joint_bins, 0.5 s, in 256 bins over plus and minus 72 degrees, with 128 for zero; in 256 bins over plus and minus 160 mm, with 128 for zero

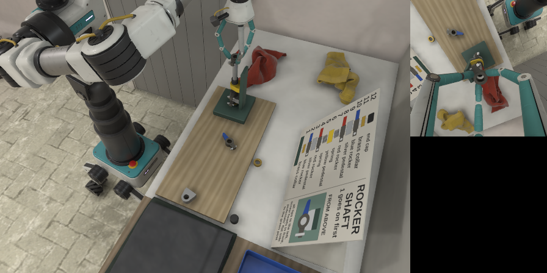R joints 116 -3 -85 86 111 -95 -38, 501 203 258, 0 0 -100, -63 78 0, 24, tips 0 -16 199, 19 11 199, -15 8 199. Torso joints 281. Camera 843 -463 937, -33 45 -83, 85 53 -5

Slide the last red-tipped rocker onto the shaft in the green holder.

123 129 124 133 124 133 130 13 128 128 128 128 128 128 128 128 128 127
